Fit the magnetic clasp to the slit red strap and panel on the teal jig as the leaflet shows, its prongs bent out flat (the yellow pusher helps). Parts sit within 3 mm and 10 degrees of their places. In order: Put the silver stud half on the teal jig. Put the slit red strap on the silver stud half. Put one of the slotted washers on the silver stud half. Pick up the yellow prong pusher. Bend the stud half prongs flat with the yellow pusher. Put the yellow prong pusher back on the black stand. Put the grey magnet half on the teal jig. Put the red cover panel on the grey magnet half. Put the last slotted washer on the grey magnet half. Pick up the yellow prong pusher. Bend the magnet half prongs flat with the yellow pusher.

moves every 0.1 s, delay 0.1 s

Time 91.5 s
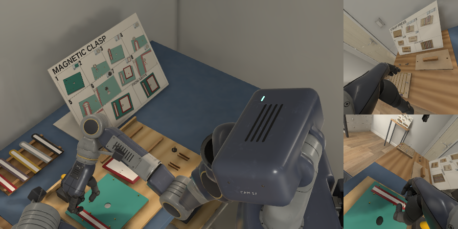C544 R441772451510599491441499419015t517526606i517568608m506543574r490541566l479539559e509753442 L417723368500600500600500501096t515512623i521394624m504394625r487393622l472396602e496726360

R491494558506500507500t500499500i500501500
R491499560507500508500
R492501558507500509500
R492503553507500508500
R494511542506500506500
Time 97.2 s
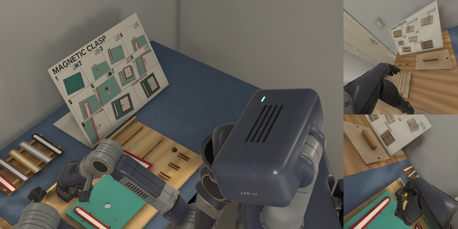C544 R435770455503599512404500529005t517533606i518561607m507544564r490542557l478541552e520762425 L417723368500600500600500501096t515512623i521394624m504394625r487393622l472396602e496726360

R501521497
R501513499
R501507499
hold
R501500499
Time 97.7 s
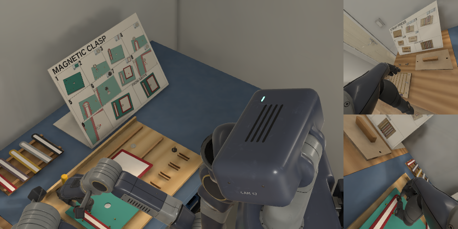C544 R435780453504599511407500536005t517533606i518561607m507544564r490542557l478541552e524764421 L417723368500600500600500501096t515512623i521394624m504394625r487393622l472396602e496726360

hold
Rt501504499
hold
hold
R500500500
hold
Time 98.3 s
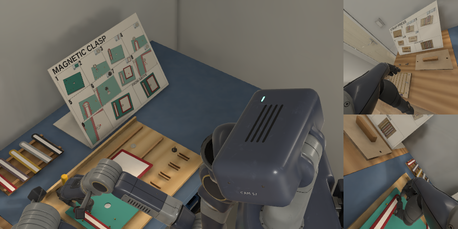C544 R435781453504599511407500536005t518533607i518561608m507544564r490542557l478541552e524764421 L417723368500600500600500501096t515512623i521394624m504394625r487393622l472396602e496726360

R500500501
hold
hold
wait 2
R502500499
R502501499
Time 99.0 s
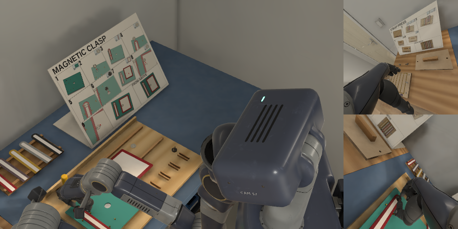C544 R434781454504599511407500536005t518533607i518561608m507544564r490542557l478541552e524764421 L417723368500600500600500501096t515512623i521394624m504394625r487393622l472396602e496726360

R501501499
R501501499
R501501499
hold
hold
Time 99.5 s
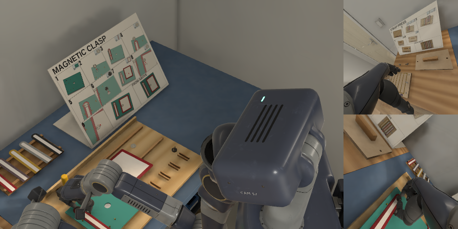C544 R435782454504599511407500536005t518533607i518561608m507544564r490542557l478541552e525764420 L417723368500600500600500501096t515512623i521394624m504394625r487393622l472396602e496726360

hold
R501501499
R501502499
R501502499
R501502499t500503498i500497499
Rt500501500i500499500
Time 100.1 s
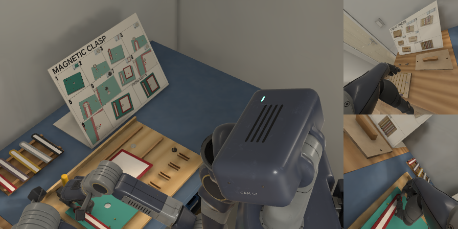C544 R435783454504599511407500536005t518533607i518561608m507544564r490542557l478541552e525764420 L417723368500600500600500501096t515512623i521394624m504394625r487393622l472396602e496726360

Rt500499500i500501500
Rt500497501i500502500
Rt500496501i500504500
Rt500496500m500499504r500499502l500499502
Rm500500506r500499504l500499504
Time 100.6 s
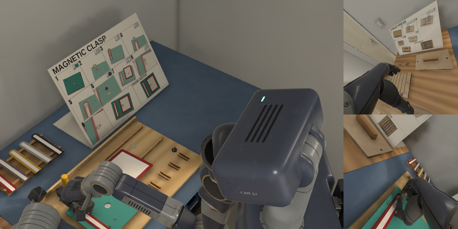C544 R435783453504599511407500536008t518531607i518563608m507544564r490542557l478541552e525764420 L417723368500600500600500501096t515512623i521394624m504394625r487393622l472396602e496726360

Rm500500506l500499503
Ri499501500m500500505l501498503
Rm500499504r500500502l501499503
Rr500500502l501499503
Rr500500502
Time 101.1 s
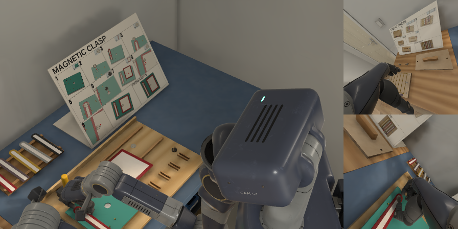C544 R435783453504599511407500536011t518528607i517566608m507544572r490541562l479539557e525764420 L417723368500600500600500501096t515512623i521394624m504394625r487393622l472396602e496726360

Rr500500502l500500502
R501498499r500500502
R501492499r500500502
R500484500
R497475504499503502500r500499501
R494469509498507503500
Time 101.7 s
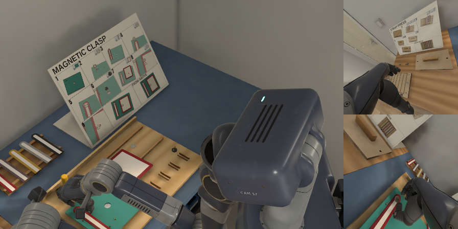C544 R435780454504599511407500536012t518528607i517566608m507543574r490541565l478539560e524763421 L417723368500600500600500501096t515512623i521394624m504394625r487393622l472396602e496726360

R490467517498511505500
R485468524497513506500
R485473524497512506500
R486478521498510506500
R490484516499508504500
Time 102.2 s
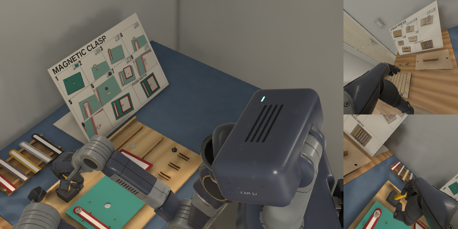C544 R428764463497600506416494553012t518528607i517566608m507543574r490540566l478539560e512760429 L416723368500600500600500501096t515512623i521394624m504394625r487393622l472396602e496726360

R493488511500505502500
R496493506
R498497503500501501500e500498505
hold
R501499500
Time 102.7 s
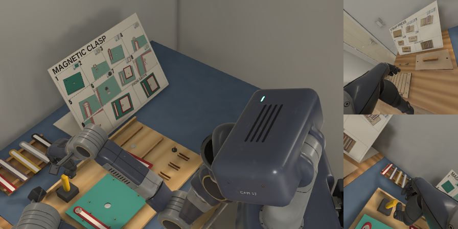C544 R423759469493600505421492560012t518528607i517566608m507543574r490540566l478539560e507757433 L417723368500600500600500501096t515512623i521394624m504394625r487393622l472396602e496726360

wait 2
Rt500500501i500501502m500500501
Rt500494508i500509510m499501512
Rt500480516i501524517m498510532
Rt499468516i502534514m499538548
Rt499471509i505529505m500560538
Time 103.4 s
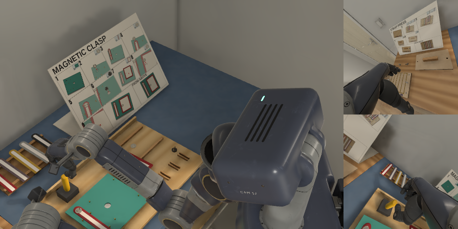C544 R423759470493600505421491561024t518521615i517576619m506543587r490540566l478539560e508757433 L417723368500600500600500501096t515512623i521394624m504394625r487393622l472396602e496726360

Rt498478501i506515499m501546519
Rt498489498i505505499m502528502
Rm501512500
hold
Rm500504500
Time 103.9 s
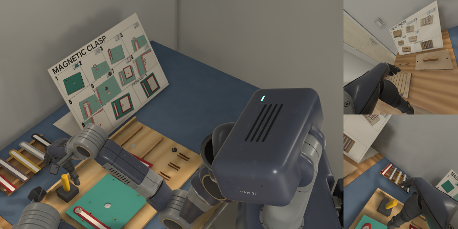C544 R423759470493600505421491561096t516488623i524606624m506603625r490540566l478539560e508757433 L417723368500600500600500501096t515512623i521394624m504394625r487393622l472396602e496726360

Rt500506502i500498501m500498500
R501505499t500516501i500490501m500489499
R501513499t500516501i500489501m500488500
R501522499i500488500m500489500
R501528499t500509499i500490499m500488500
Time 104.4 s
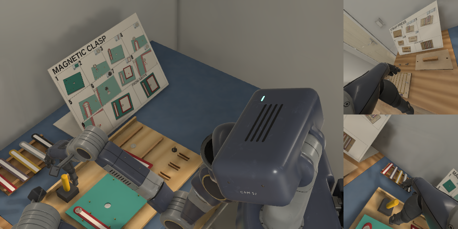C544 R423762469493600505421491561081t515501625i524596626m506597625r490540566l478539560e509757432 L417723368500600500600500501096t515512623i521394624m504394625r487393622l472396602e496726360

R501527499t500514500i500489500m500488500
R502521499500500501500t500515500i500488500m500488500
R502513499t500513500i500487500m500488500
R501507500t500502500i500488500m500488500
Rt500501500i500495500m500495500
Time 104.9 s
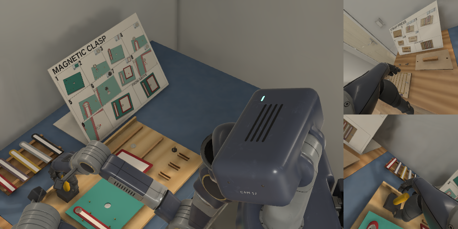C544 R423775469493600505421491561046t515519624i524579625m506580625r490540566l478539560e515760428 L417723368500600500600500501096t515512623i521394624m504394625r487393622l472396602e496726360

R501500499t500502500i500496500m500496500
Rt500503500i500496500m500496500
Rt500504500i500495500m500495500
Rt500504500i500495500m500495500
Rt500504500i500495500m500495500
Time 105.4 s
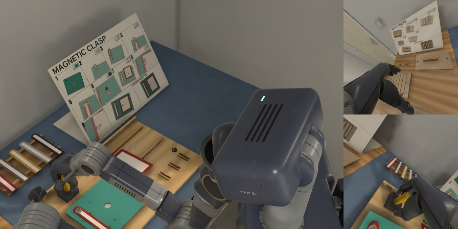C544 R423776470493600505421491561033t515522624i524570625m506570625r490540566l478539560e515760428 L417723368500600500600500501096t515512623i521394624m504394625r487393622l472396602e496726360

Rt500504500i500495500m500495500
Rt500504500i500495500m500495500
Rt500505500i500495500m500495500
Rt500505500i500495500m500495500
Rt500505500i500495500m500494500
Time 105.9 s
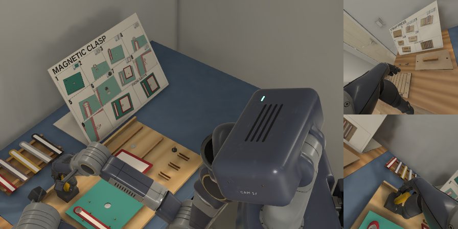C544 R423776470493600505421491561020t515528624i524562625m506563626r490540566l478539560e515760428 L417723368500600500600500501096t515512623i521394624m504394625r487393622l472396602e496726360

Rt499505500i500494500m500494500
Rt499500500i500499500m500497500
Rt500508498i499496499m500497498r500500499
Rt502517494i498493497m500494496r500500497l501501498
Rt503524492i498490496m499491495
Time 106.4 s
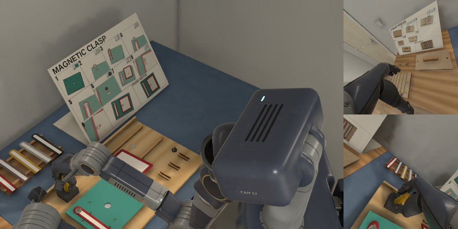C544 R423775470493600505421491561013t515530625i524558626m506558626r490540566l478539560e515760428 L417723368500600500600500501096t515512623i521394624m504394625r487393622l472396602e496726360

Rt503522492r500500497l501501497
Rt503522492i497488495m499489495r500500497
Rl501500498
Rr500500497l500500498
hold
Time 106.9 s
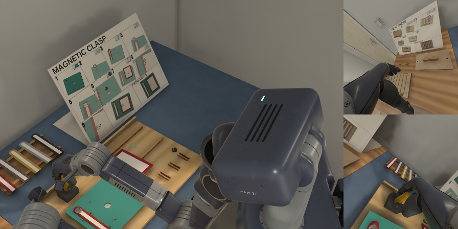C544 R423776470493600505421491561010t515533624i524558626m506557625r490540562l479540556e515760428 L417723368500600500600500501096t515512623i521394624m504394625r487393622l472396602e496726360

Rr500501497l500500498
R501492499
R501484499r500501498l500501498
R501480498500494500500
R502480497499487499500m500490496r500501498l500501498
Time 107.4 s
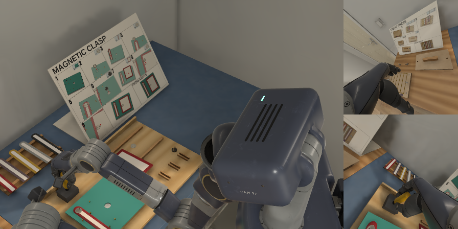C544 R423771469492600505420491560010t515533624i523558626m506557625r490541558l478540553e514760429 L417723368500600500600500501096t515512623i521394624m504394625r487393622l472396602e496726360

R504485494498479498500
R507493490498472497500
R508497487499468497500t502521492r500501499l500501499
R508498486499467496500
R508499487499468496500
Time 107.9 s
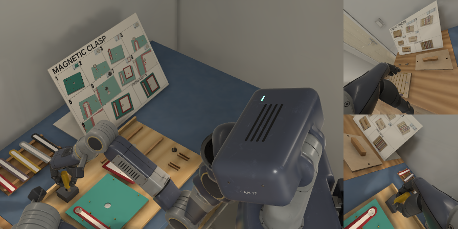C544 R426767465496600500401496516010t515533624i523558626m506557626r490542556l478541551e512758434 L417723368500600500600500501096t515512623i521394624m504394625r487393622l472396602e496726360

R508499487499468497500
R508499487500467497500
R508499487501467496500
R507499486501469496500e492489517
R507499486501470497500
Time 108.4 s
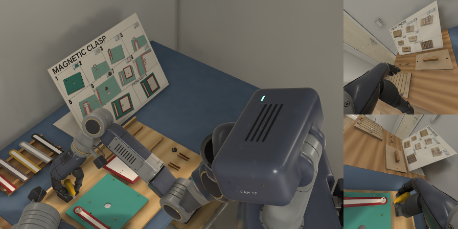C544 R430766458504600500411504455010t515533624i523558625m506557626r490542556l478542551e509754441 L417723368500600500600500501096t515512623i521394624m504394625r487393622l472396602e496726360

R508499488501474498500
R507500488501478498500
R505501490501483498500
R503503493501488499500
R503504497501493500500
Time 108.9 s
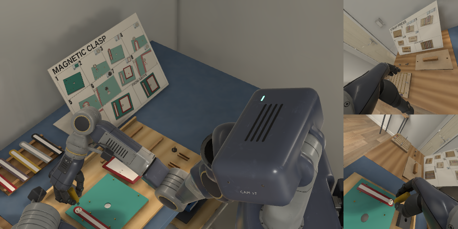C544 R433768452507600505439508422010t515533624i523558625m506557626r490542556l478542551e505750446 L417723368500600500600500501096t515512623i521394624m504394625r487393622l472396602e496726360

R502504499
R501503499
hold
hold
hold
R501500499
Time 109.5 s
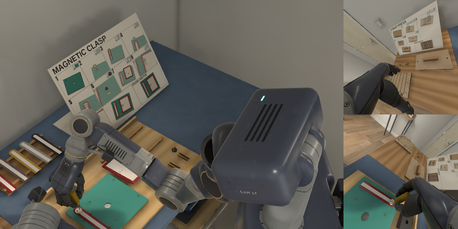C544 R434769452507600506440509420010t515533624i523558625m506557626r490542556l478542551e505750446 L417723368500600500600500501096t515512623i521394624m504394625r487393622l472396602e496726360

R501501499
R501502499500500501500
R501503499
R501503499
R501504499
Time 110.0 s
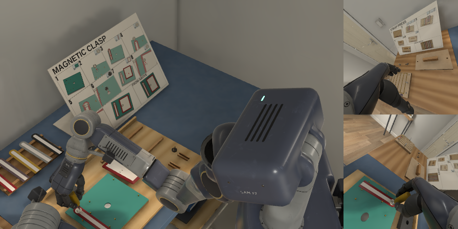C544 R433770452505600506440508420010t515533624i523558625m506557626r490542556l478542551e506751446 L417723368500600500600500501096t515512623i521394624m504394625r487393622l472396602e496726360

R502504500
R503504501
R504504503
R504504503498500501500
R504504503494500505500
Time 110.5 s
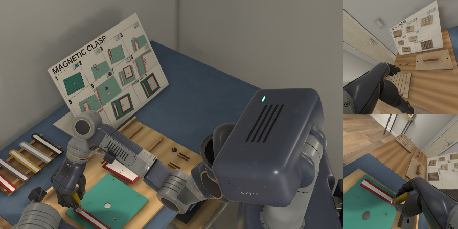C544 R434771453505600505440508420010t515533624i523558625m506557626r490542556l478542551e506751446 L417723368500600500600500501096t515512623i521394624m504394625r487393622l472396602e496726360

R505503504491500507500
R506503504491500507500
R504502503492500506500
R503500502494500504500
R502496501496500503500
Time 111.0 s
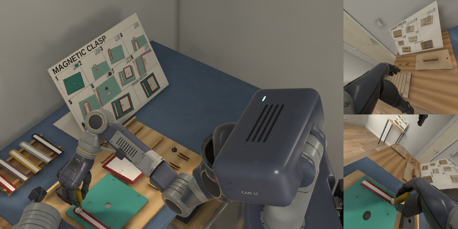C544 R435771454494599491440489420010t515533624i523558625m506557625r490542556l478542551e510753444 L417723368500600500600500501096t515512623i521394624m504394625r487393622l472396602e496726360

R501493499495500504500
R500491497494500505500
R500494496494500505500
R499498496494500504500
R499500497
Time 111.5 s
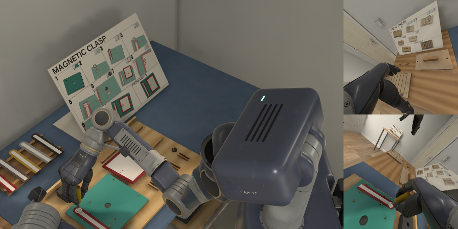C544 R435769453486597480442476422010t515533624i523558625m506557626r490542556l478542551e510753444 L417723368500600500600500501096t515512623i521394624m504394625r487393622l472396602e496726360

R499500498
Rt502521493i498489496m499489494r499501500
hold
hold
R501500499500500501500
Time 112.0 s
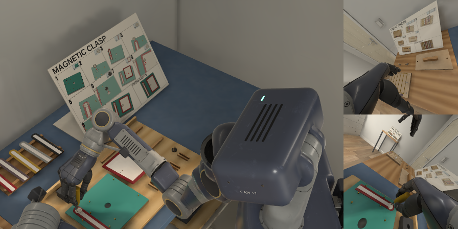C544 R434769453485597479442474423010t515532624i523558625m505557625r490543556l478542551e510753443 L417723368500600500600500501096t515512623i521394624m504394625r487393622l472396602e496726360

R501501498501500502500
R501502499
R501503499m500491495
R501503499
R501503498
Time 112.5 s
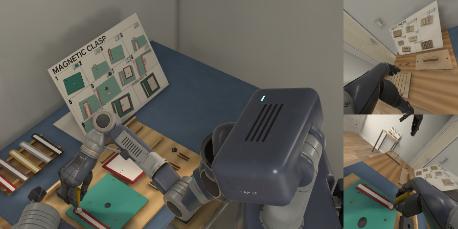C544 R434771453484596479442474423010t515532624i523558625m505557625r489543556l478542551e511754443 L417723368500600500600500501096t515512623i521394624m504394625r487393622l472396602e496726360

hold
R500500497
R499499496501500499500
R498499495502500498500
R497500495505500496500
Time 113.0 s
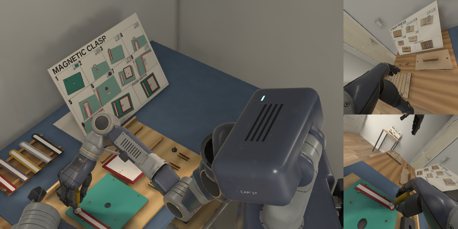C544 R434772452485597480442475422010t515533624i523558625m505557625r489543556l478542551e511754442 L417723368500600500600500501096t515512623i521394624m504394625r487393622l472396602e496726360

R497501495509500494500
R498502495509500493500
R498501496508501494500
R499498497506500495500
R500495498504500497500
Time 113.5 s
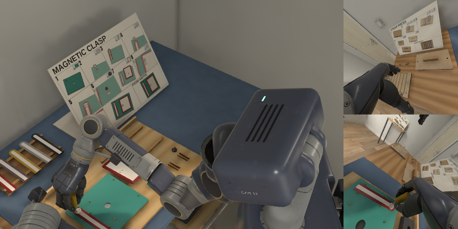C544 R432772450495600494440492420010t515533624i523558625m505557625r489543556l478542551e509753443 L417723368500600500600500501096t515512623i521394624m504394625r487393622l472396602e496726360

R502491500500500500500
R504489501497500503500
R503491501497500503500
R502494500
hold
